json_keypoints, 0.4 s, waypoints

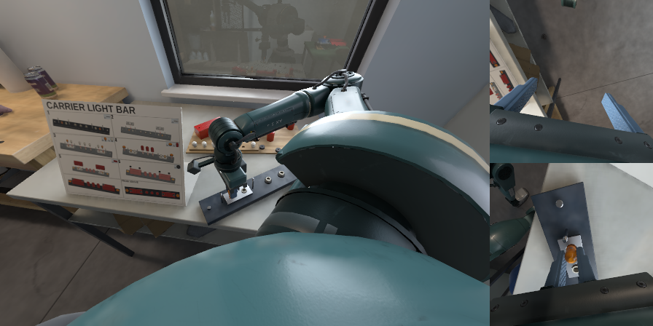R 289 -261 57, 0 0 -100, 92 -39 0, 18. L 482 231 285, 0 0 -100, 0 100 0, 110. Base. Head -52 46. Camera 80 -63 474, 43 -55 -72, -78 -62 0
{"right": {"points": [289.4, -261.2, 176.5, 271.8, -254.0, 56.5, 307.0, -268.7, 56.5]}, "left": {"points": [482.3, 231.2, 405.2, 482.3, 296.1, 285.2, 482.3, 166.1, 285.3]}, "base": [0.0, 0.0, 0.000], "head": [-0.899, 0.800]}

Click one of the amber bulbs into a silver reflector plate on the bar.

{"right": {"points": [289.0, -261.0, 161.4, 275.1, -255.2, 41.4, 303.2, -267.0, 41.4]}, "left": {"points": [482.3, 231.2, 405.3, 482.2, 296.1, 285.3, 482.3, 166.1, 285.3]}, "base": [-0.1, 0.2, 0.000]}
